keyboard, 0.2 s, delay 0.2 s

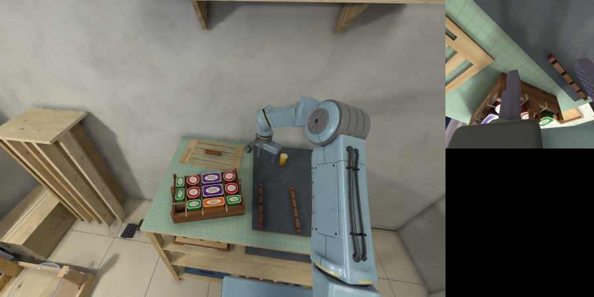R 170 602 615, 0 100 0, 79 0 -61, 58. Camera 739, 0 68 73, 100 0 0

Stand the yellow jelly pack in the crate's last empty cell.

> d37 f4 w17
